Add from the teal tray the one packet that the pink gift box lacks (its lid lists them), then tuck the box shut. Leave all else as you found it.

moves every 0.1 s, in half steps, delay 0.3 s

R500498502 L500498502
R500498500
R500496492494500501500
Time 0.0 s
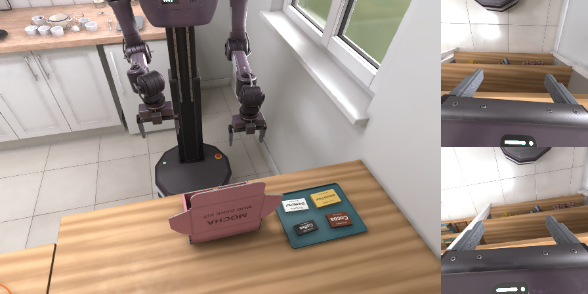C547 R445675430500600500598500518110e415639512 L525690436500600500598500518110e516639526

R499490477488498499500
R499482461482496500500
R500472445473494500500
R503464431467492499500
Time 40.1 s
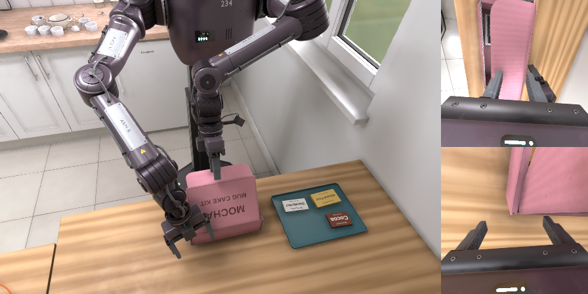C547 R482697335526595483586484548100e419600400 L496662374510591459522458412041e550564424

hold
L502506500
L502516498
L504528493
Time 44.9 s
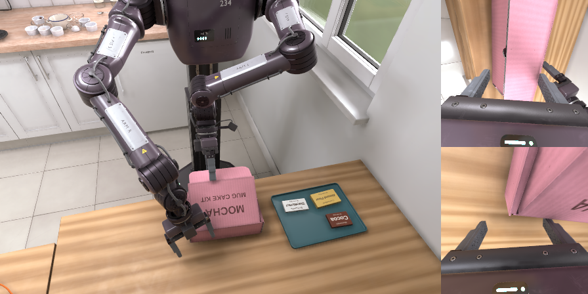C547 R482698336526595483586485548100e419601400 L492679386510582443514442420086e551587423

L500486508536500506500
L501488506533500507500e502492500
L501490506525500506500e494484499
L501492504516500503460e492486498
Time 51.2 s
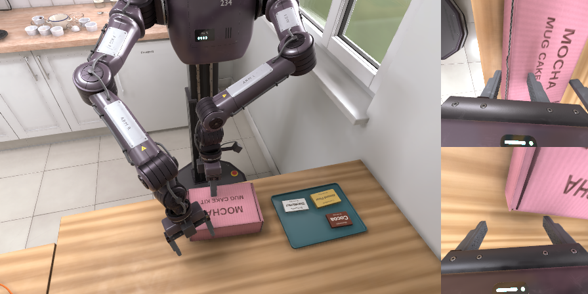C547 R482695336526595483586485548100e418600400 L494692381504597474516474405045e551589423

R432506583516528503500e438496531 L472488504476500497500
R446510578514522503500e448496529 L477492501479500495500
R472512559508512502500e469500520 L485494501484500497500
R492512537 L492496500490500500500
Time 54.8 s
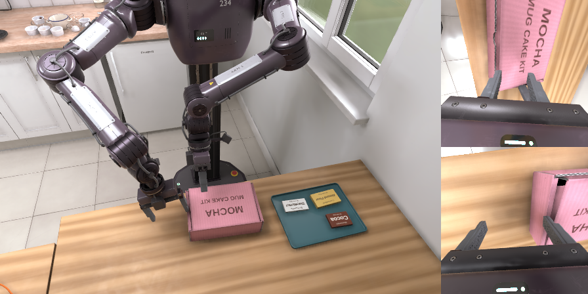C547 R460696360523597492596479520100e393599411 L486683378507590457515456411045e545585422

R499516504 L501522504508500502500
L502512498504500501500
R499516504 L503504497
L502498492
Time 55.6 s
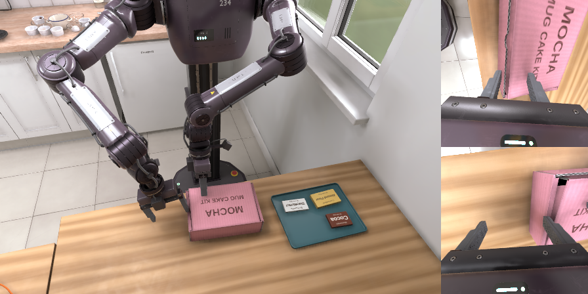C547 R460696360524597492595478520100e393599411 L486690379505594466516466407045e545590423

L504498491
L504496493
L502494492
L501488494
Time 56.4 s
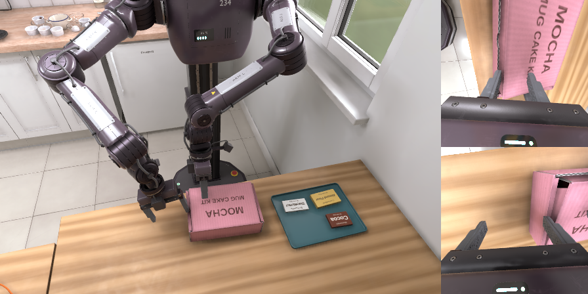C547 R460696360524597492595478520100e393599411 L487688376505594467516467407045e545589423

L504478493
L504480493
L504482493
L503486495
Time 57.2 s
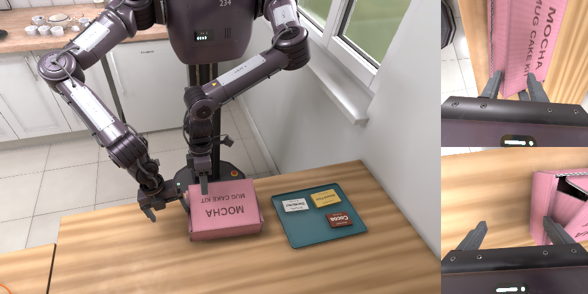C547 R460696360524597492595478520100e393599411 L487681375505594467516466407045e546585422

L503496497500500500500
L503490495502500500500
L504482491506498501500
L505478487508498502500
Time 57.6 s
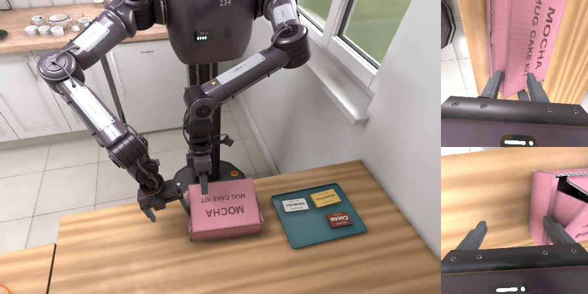C547 R460696360524597492595478520100e393599411 L487680375505594467516466407045e546584422

L506474483510500502500
L506474481514500503500
L506478481514500503500
L506480481512500503500
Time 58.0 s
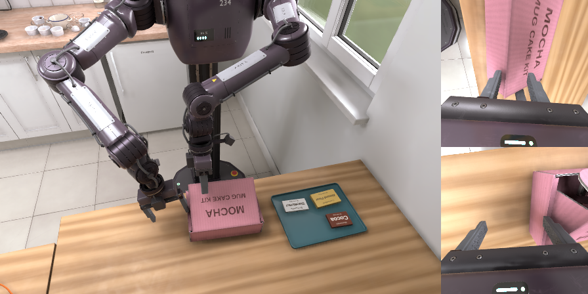C547 R460696360524597492595478520100e393599411 L487676373504596472516472405045e545582422

L505484485510498502500
L505490489506498501500
hold
hold
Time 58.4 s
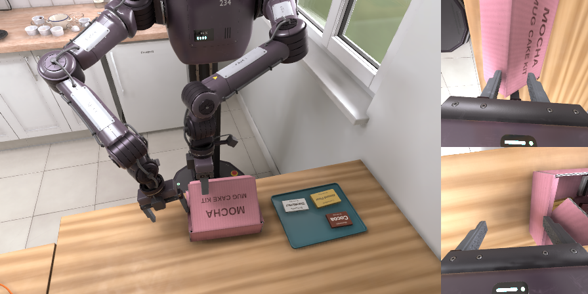C547 R460696360524597492595478520100e393599411 L488671370502599483516483403045e543580422

L502502498498500500500
hold
L503500497
L504496493500500500500
L505490489504500501500
L506484481508500502500
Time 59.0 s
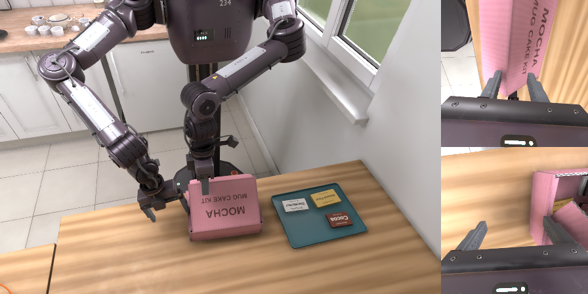C547 R460696360524597492595478520100e393599411 L488670369502599485517485403045e542580422

L507482477510500500500e456490505
L509484479510500500500e454488502
L507488485506500501500e469494503
L506494491e483498502
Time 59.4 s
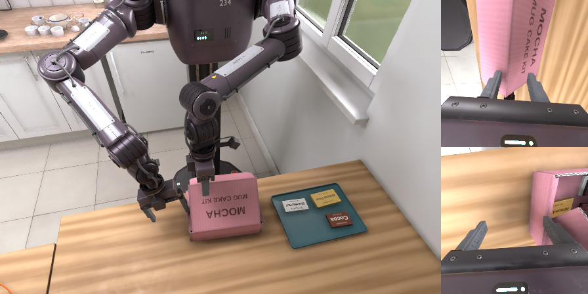C547 R460696360524597492595478520100e393599411 L488667366501600491517491402045e539579422

R499516506
hold
hold
L503496503498494502500
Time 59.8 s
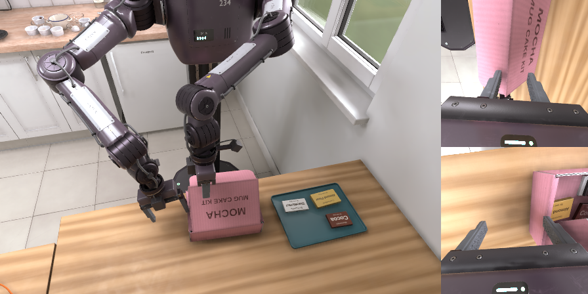C547 R460696360524597492595478520100e393599411 L488665364500600495517496401045e533576423

L504488509495488503460
L502478519493480505460
L502470527488474508460e562480497
L502478535487470511500e566476500
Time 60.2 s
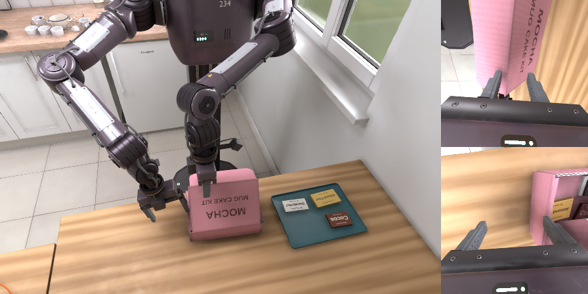C547 R460696360524597492595478520100e393599411 L489664363500600495519495402045e534576423

L501490541487468511471e561490503
L501498543487466511500
L499498543489466512500
L501500543489468512500
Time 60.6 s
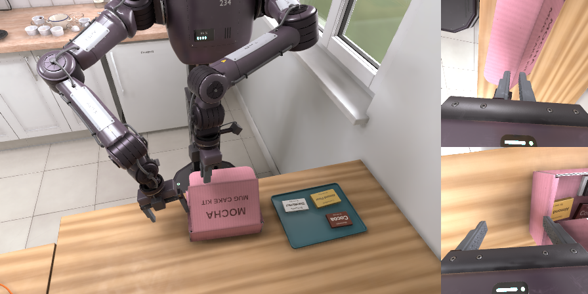C547 R460696360524597492595478520100e393599411 L489659370495599485540488409008e548572422

L501500541488468510500
L501500541488466510500
L501502541489466512500
L504506536489466512500
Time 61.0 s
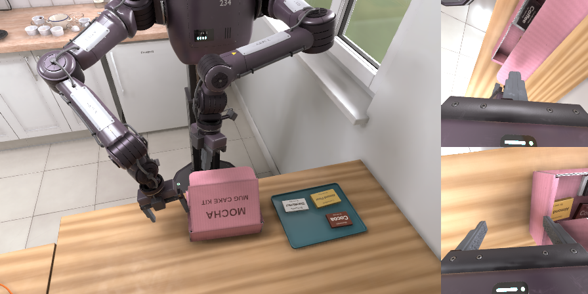C547 R460696360524597492595478520100e393599411 L489659379492596474563484424000e559574424

L504512530488466510500
L503518525488468510500
L504522519487468511500e496516499
L507528514487466511500
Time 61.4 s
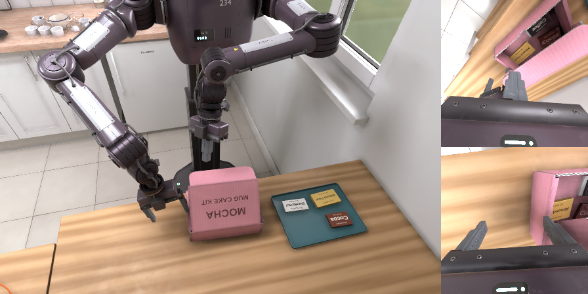C547 R460696360524597492595478520100e393599411 L489660387493593463582484445000e564577425

L506532510487466511500
L505536507488468510500
L505538503488468510500
L506542499487466511500
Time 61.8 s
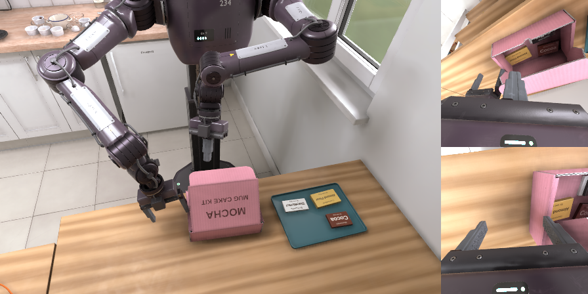C547 R460696360524597492595478520100e393599411 L489665391496588452594487469000e563581424

L508542493487466511500e488560508
L508546481488468510500e497580516
L508548473490472510500e499578522
L507538477492478507500e500558518
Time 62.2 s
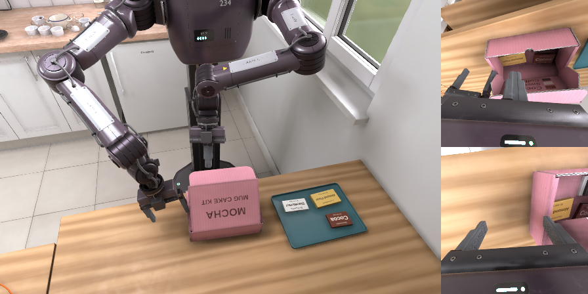C547 R460696360524597492595478520100e393599411 L490674391503583444600493495000e558589424

L507522485493486505500e497530512
L503510495e501510504
hold
L502498502500500500500
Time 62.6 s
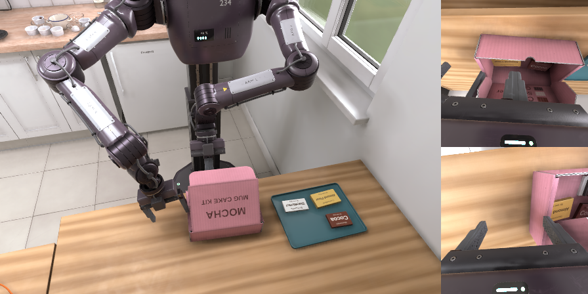C547 R460696360524597492595478520100e393599411 L492683386510579440599499515000e558605428

hold
hold
L501506496
L502516490e505510505
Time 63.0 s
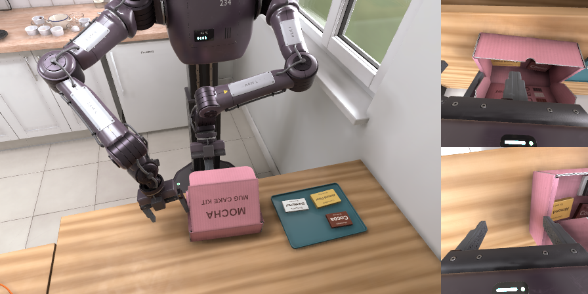C547 R460696360524597492595478520100e393599411 L492684385510578439599500516000e558607429

L504528482e508518510
L508538473e506518510
L509542467e506518510
L507544467e502518509
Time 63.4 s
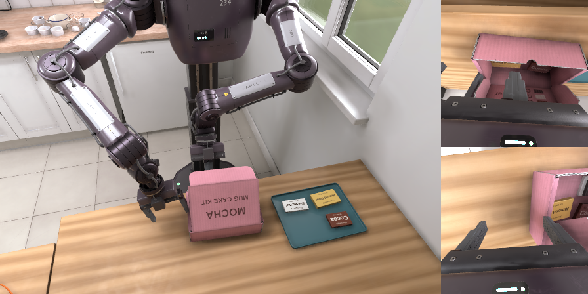C547 R460696360524597492595478520100e393599411 L492687384510578439599500516000e558608429

L505542466e493510505
L506538464e486500497
L508528465
L507520467
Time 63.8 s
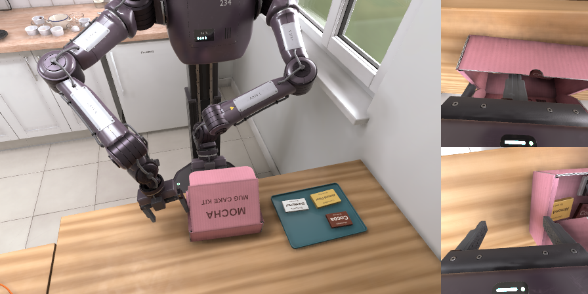C547 R460696360524597492595478520100e393599411 L493697376510578439599500516000e559612432

L506514473
L504514480
L505514489
L503512497
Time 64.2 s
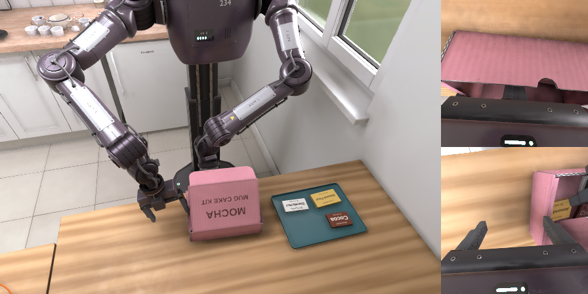C547 R460696360524597492595477520100e393599411 L494703368510578439599500516000e556612431

L502508500
L502508500
L504510501
L506508501
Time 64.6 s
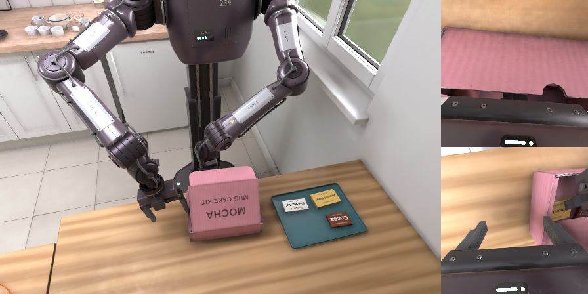C547 R460696360524597492595478520100e393599411 L495705366510578438599500516000e554613431

L512508503
L518508504
L521508505
L523510505
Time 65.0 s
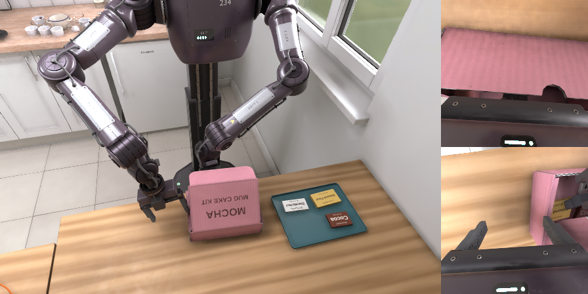C547 R460696360524597492595478520100e393599411 L495705366510578438599501516000e554613431

L520510504
L516508503
L513504505
L509500504e498494498
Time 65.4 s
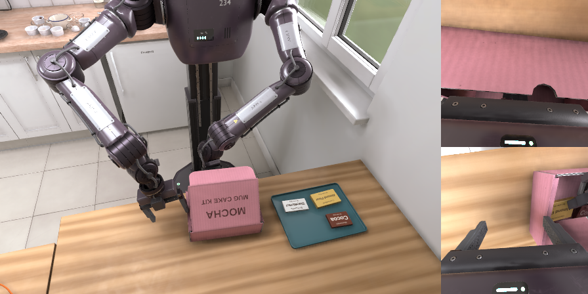C547 R460696360524597492595478520100e393599411 L497705366509578438599501516000e557612431

L507494504
L503490503
hold
hold
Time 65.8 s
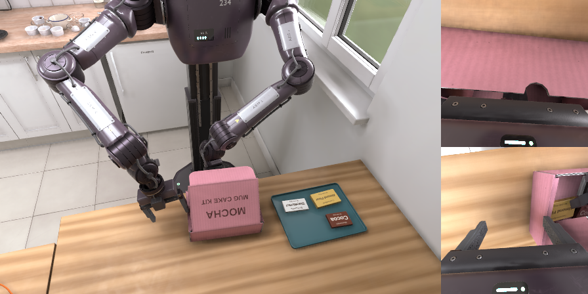C547 R460696360524597492595478520100e393599411 L499705366510578438599500516000e558612431

hold
L500496508
L498492516
L495484530
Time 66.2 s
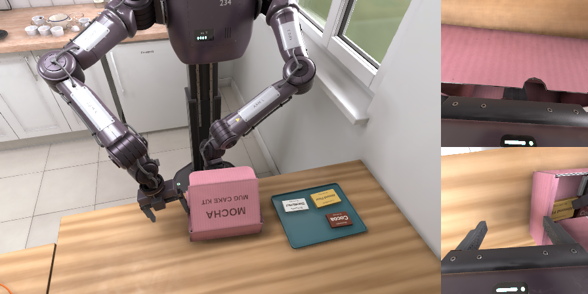C547 R460696360524597492595478520100e393599411 L499704367510578439599500516000e558611431

L493476541
L493462550
L493448550502500500540e523520517
L491438547503506497540e520524519
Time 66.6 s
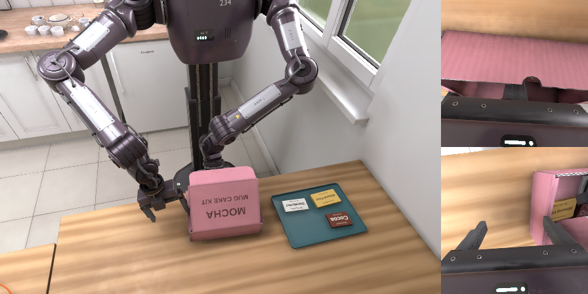C547 R460696360524597492595478520100e393599411 L498701371510578439599500516000e560611432

L490436547504512493540e514532521
L491440541507520489540e505532522
L492446535507528485539e497512505
L491452531507530485500e488494491
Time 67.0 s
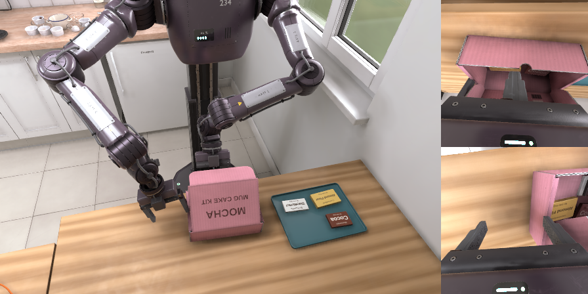C547 R460696360524597492595478520100e393599411 L495689382509579439599499513000e565615435

L490454526509530486500e485458468
L493460521510530484500e488424454
L495464515510532484500e493414457
L496468509510532484500e495420466
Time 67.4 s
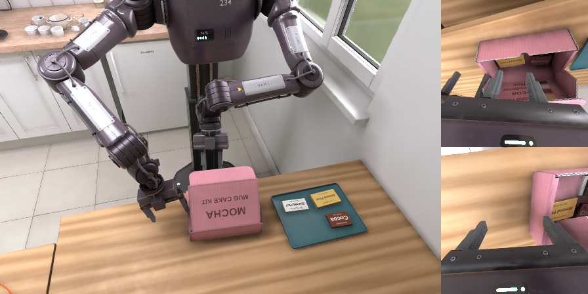C547 R460696360524597492595478520100e393599411 L493679389505581442599490494041e565618437

L497470505510532484500e494426474
L498474502510532484500e492426480
L498476502510532484500e494424482
L496476499509532486500e490422488
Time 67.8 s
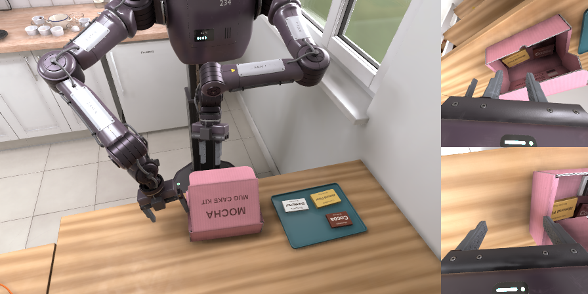C547 R460696360524597492595478520100e393599411 L492671392501585447593480470041e564601428

L497476497509532486500e490426492
L499478494510532484500e489444495
L500480492510532484500e492468498
L501482486509530486500e494480499
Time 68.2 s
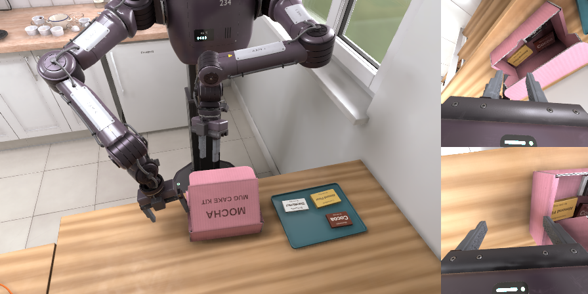C547 R460696360524597492595478520100e393599411 L491664392499589454577471443041e562584424

L502486482509530486500
L502490472510532484500
L504494464510532484500
L505496458509532486500
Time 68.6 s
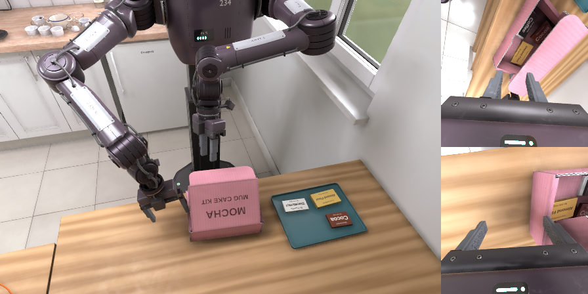C547 R460696360524597492595478520100e393599411 L490660389500592460557468425041e560575424

L506498456509532486500
L505506458507530485500
L504516464503526486500
L505530477496516491500
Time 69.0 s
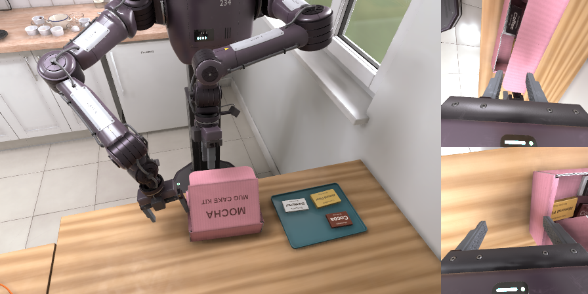C547 R460696360524597492595478520100e393599411 L491659381502595468533469411041e557572423

L505544489487506495500
L504552491484502498500
L505554489484500498500e486524497
L502554490484498498500
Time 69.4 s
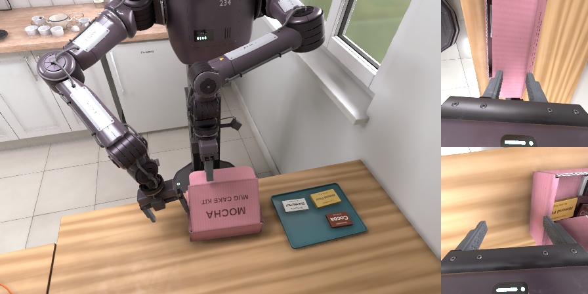C547 R460696360525597492595477520100e393599411 L491663374505595468516468407041e552572423

L499552494484500498500
L500536502484500498500
L499518506486500499500
L501508506492500498500
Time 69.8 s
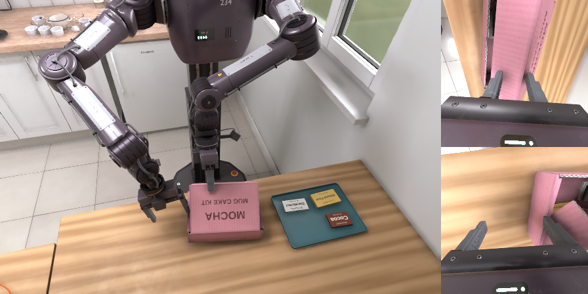C547 R461696360524597492596478520100e394599411 L492676372507590456515456412041e550578422

hold
hold
L500502500496504501500
L500508500492508500500
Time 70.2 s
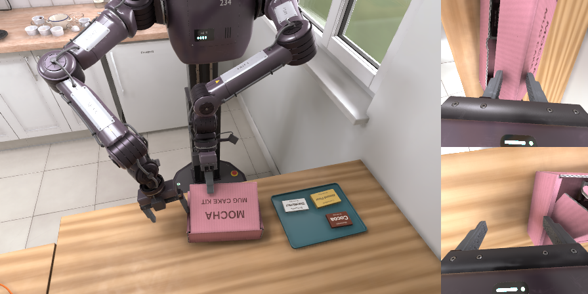C547 R461696360524597492595477520100e393599411 L491680373508586449514449415041e548581422

L500514500486512499500
L500520502478512497500
L501522504476508499500e497524503
L501522506476502499500e502536500
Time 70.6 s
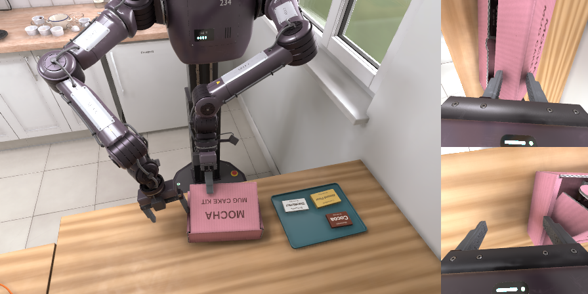C547 R461696360524597492595477520100e393599411 L491680373506584446511446416041e549581422

L503518505482500500500e503536505
L502512502488500499500e503530505
L502506502
L502502500
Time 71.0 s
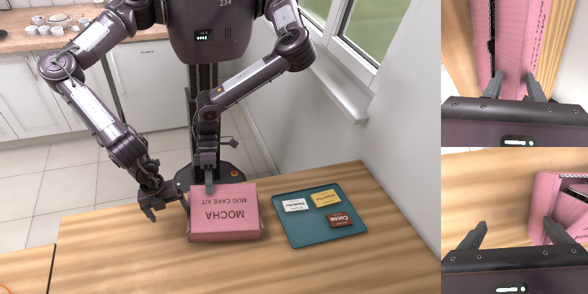C547 R461696360524597492595477520100e393599411 L491686375504573431505431427041e549586423

hold
hold
L502500500504500501504
L503502505510500500500
L502506509522500501500
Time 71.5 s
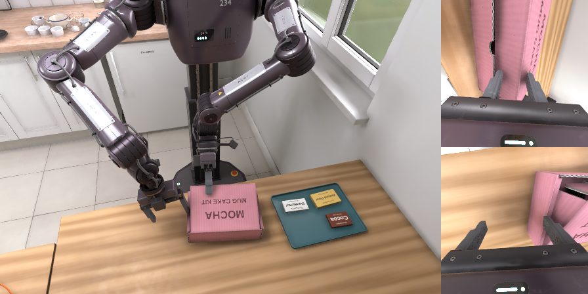C547 R461696360525597492595477520100e393599411 L491687375504570429505429430041e550590423

L502508511530500503500
L502508511534500504500
L501512515536500502500
L499516512538500502500
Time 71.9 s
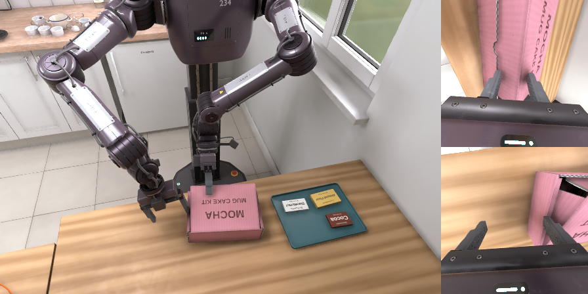C547 R461696360525597492595477520100e393599411 L491687376504576436505435424045e551590423

L500520510536500502500e488504499
L500524508532500503500
L501524506524500501500
L502518502516500502500
